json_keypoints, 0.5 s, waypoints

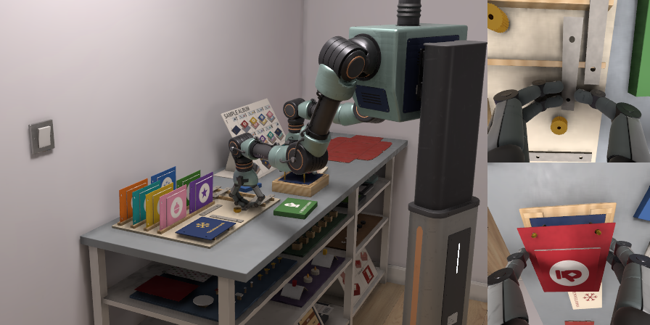R 610 -102 85, 0 -7 -100, 91 41 -3, 115, tips 0 -69 146, 12 62 147, -12 63 147. L 542 188 15, 8 -17 -98, -92 -40 -1, 14, tips 0 16 129, 12 -15 130, -12 -15 130. Base. Camera -1097 1464 741, 77 -59 -26, -61 -79 0
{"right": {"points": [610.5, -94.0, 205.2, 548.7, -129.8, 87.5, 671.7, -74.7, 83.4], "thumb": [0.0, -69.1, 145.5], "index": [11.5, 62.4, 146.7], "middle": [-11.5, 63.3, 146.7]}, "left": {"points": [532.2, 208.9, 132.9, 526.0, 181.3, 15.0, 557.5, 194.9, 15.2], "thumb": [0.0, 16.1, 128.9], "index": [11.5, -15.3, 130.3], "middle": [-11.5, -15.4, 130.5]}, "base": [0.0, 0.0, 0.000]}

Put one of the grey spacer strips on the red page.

{"right": {"points": [609.4, -89.4, 180.2, 555.6, -125.9, 62.9, 665.4, -78.1, 58.8], "thumb": [0.0, -61.0, 147.6], "index": [11.5, 57.2, 147.7], "middle": [-11.5, 57.3, 147.7]}, "left": {"points": [538.9, 203.6, 181.2, 536.9, 181.1, 62.9, 556.1, 186.7, 63.2], "thumb": [0.0, 13.1, 127.9], "index": [11.5, -12.3, 129.3], "middle": [-11.5, -12.8, 129.6]}, "base": [0.1, -0.2, 0.000]}
